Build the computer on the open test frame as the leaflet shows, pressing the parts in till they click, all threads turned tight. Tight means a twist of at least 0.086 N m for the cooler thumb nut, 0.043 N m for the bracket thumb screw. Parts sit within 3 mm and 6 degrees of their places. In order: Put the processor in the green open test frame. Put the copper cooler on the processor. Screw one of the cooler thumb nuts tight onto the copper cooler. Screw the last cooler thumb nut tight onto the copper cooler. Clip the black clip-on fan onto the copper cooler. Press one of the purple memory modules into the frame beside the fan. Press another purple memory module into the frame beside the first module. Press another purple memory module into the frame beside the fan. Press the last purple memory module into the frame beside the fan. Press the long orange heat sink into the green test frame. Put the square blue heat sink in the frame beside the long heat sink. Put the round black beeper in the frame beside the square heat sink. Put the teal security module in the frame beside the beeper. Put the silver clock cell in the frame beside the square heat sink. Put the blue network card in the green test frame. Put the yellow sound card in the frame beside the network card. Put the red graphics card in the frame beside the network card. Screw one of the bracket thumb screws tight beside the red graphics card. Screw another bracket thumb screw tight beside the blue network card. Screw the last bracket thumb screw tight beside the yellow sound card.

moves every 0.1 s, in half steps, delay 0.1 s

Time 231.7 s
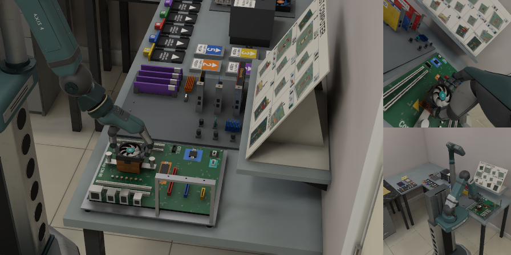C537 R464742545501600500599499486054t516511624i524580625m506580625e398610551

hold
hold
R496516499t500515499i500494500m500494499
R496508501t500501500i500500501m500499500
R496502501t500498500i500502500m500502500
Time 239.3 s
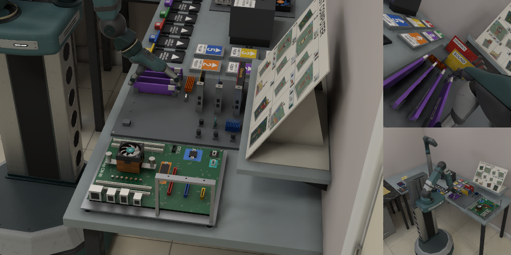C537 R474754637500600502598500481096t515473614i521621614m504620616e420617642

Rt500507503i499491504m500498501
Rt500509504i499491504m500498501
Rt500510504i500490505m500498501
Ri500489505m500498501
Rt500510505i500488506m500498501
R500490500t500510505i499486506
R500476500t500511505i499485506m500498500
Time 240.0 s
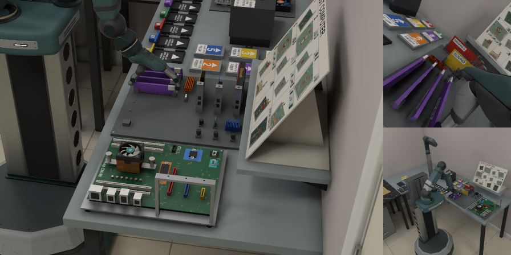C537 R474754637500600502598500481096t515474615i521621615m504616618e420617642

R501468502t500514506i499485507m500498501
R501464504
R511452509502500499500
R519440513504500499500
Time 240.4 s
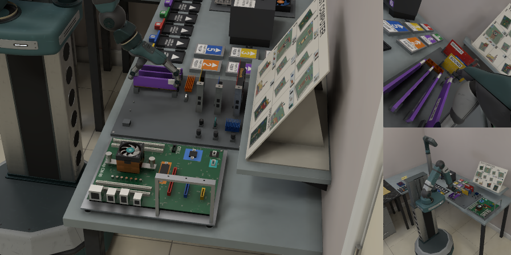C537 R475747637500600502598500481096t514475616i521621615m504614619e416613643

R519444515i499483506m500499500
R514460510
R508480506
hold
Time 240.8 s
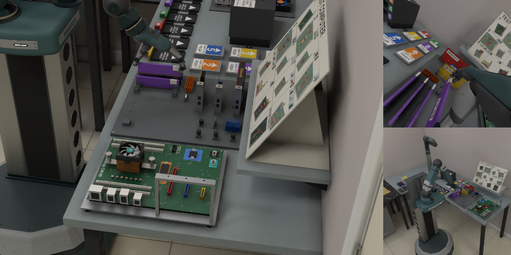C537 R478738639501600503598500481096t514475616i521620615m504613619e409607645

hold
Rt501512504
B501500500
B507500500
B518500500
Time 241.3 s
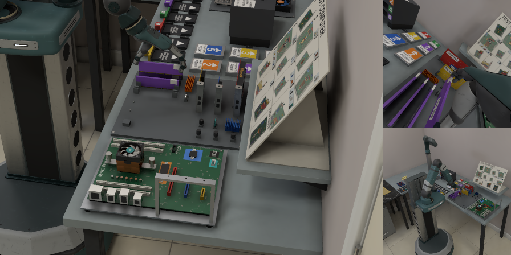C537 R478737639501600503598500481096t515476616i521621615m504613619e408607644

B531500501
B543500501
B553500501
Rt500509504i499482507 B561500501
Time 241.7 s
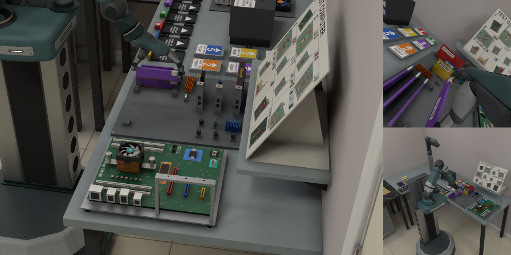C537 R476737626501600503598500481096t516477616i521621615m504613619e406607628

B565500501
B567500501
Ri499481507 B566500501
B562500501
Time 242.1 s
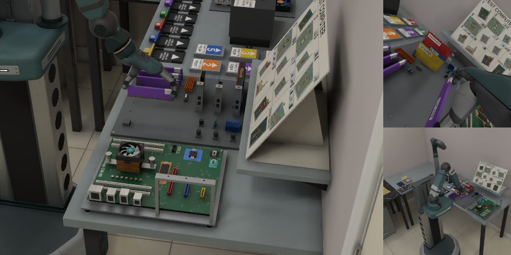C537 R472737603501600504598500481096t515476616i521621615m504613619e402607608

B555500501
B546500501
B536500501
B523500500
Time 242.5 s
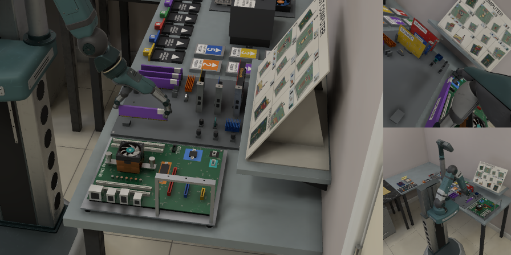C537 R468737578501600504598500482096t515476616i521621615m504613619e398607582

hold
hold
hold
R498518486 B501500500
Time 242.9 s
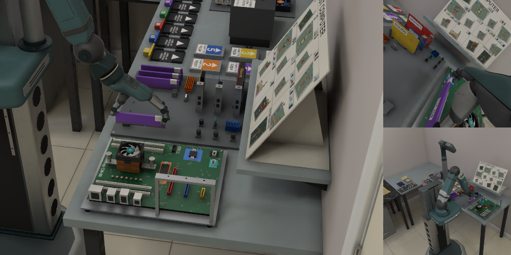C537 R468737575501600504598500482096t515476616i522621615m504613619e398607580

R494536473497502499500
R494546473496502499500t500509504i499480508
R496542480
R499532490
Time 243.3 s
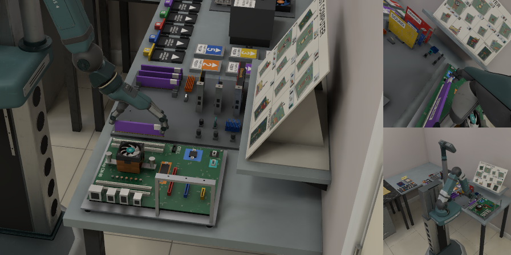C537 R467744570501600502598499481096t515476616i522620615m504613619e404612577

R499522496
R499510498
hold
hold
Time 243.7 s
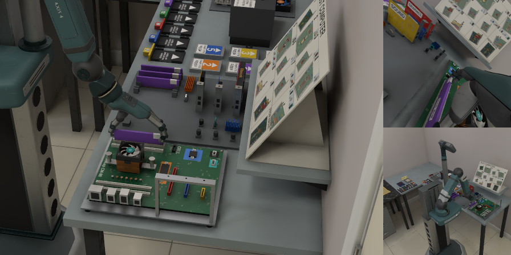C537 R467748569501600501598499481096t515475616i522620615m504613619e406614576

R500502500
hold
R500506500
R499512498
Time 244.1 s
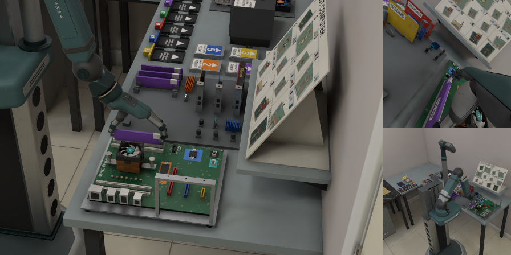C537 R467748569501600501598499481096t515475616i522620615m504613619e406614576

R499516498
R499520498
R499524498
R499528498t500518506i499486506
